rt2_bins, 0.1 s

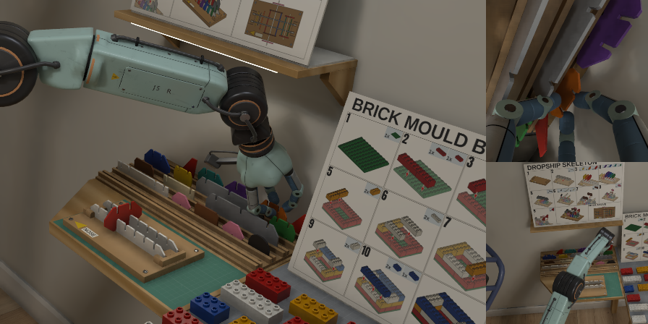R 753 7 808, 43 24 -87, 77 41 49, 16, tips 0 -16 147, 14 8 147, -14 8 147. Base. Camera 338 -958 1322, 31 87 -39, 95 -29 10

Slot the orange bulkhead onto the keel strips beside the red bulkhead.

0 128 128 128 128 128 128 227 128 128 128 128 128 128 128 128 128 128 128 128
